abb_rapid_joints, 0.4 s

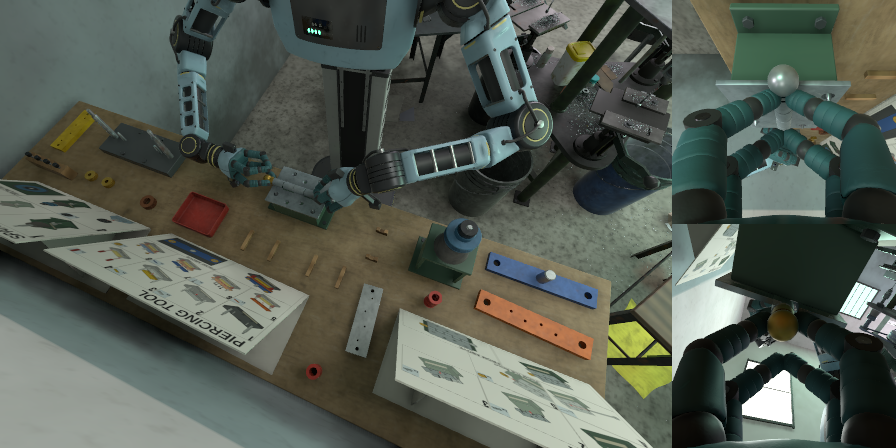R joints -11 48 -20 99 141 -64 139, 355 -129 898, 12 99 1, -93 12 -34, 12, tips 19 -15 131, 19 13 132, -19 5 128, -19 -5 128. L joints 39 44 -57 114 -97 67 46, 383 31 905, -9 -63 -77, 99 -13 0, 2, tips 18 9 128, 19 -10 128, -19 -5 128, -19 5 128. Torso joints 720. Base. Camera 732 183 1558, -39 -14 -91, -26 96 -4
T_ROB_R: MoveAbsJ [-11.5,47.9,-19.8,99.0,141.1,-63.6,138.6], vmax, fine, tool0;
T_ROB_R: g_MoveTo 12.1;
T_ROB_R: Set_thumb [19.0,-14.9,130.8];
T_ROB_R: Set_index [18.6,13.4,131.6];
T_ROB_R: Set_middle [-18.6,5.3,127.6];
T_ROB_R: Set_ring [-18.6,-5.3,127.6];
T_ROB_L: MoveAbsJ [38.8,44.3,-56.8,114.2,-97.4,67.4,45.8], vmax, fine, tool0;
T_ROB_L: g_MoveTo 2.3;
T_ROB_L: Set_thumb [18.4,8.7,128.4];
T_ROB_L: Set_index [18.6,-9.9,128.4];
T_ROB_L: Set_middle [-18.6,-5.3,127.7];
T_ROB_L: Set_ring [-18.6,5.4,127.9];
Set_torso [719.8];
Set_base [0.0,0.0,0.0];

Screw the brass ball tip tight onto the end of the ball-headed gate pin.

T_ROB_R: MoveAbsJ [-12.3,48.8,-19.0,99.5,141.5,-63.5,138.6], vmax, fine, tool0;
T_ROB_R: g_MoveTo 31.8;
T_ROB_R: Set_thumb [18.9,-28.0,130.3];
T_ROB_R: Set_index [18.6,27.2,131.0];
T_ROB_R: Set_middle [-18.6,22.7,129.8];
T_ROB_R: Set_ring [-18.6,-22.7,129.8];
T_ROB_L: MoveAbsJ [38.5,44.6,-56.7,114.3,-97.0,67.3,45.3], vmax, fine, tool0;
T_ROB_L: g_MoveTo 24.0;
T_ROB_L: Set_thumb [18.2,24.3,130.7];
T_ROB_L: Set_index [18.6,-25.4,130.6];
T_ROB_L: Set_middle [-18.6,-22.7,129.9];
T_ROB_L: Set_ring [-18.6,22.7,130.0];
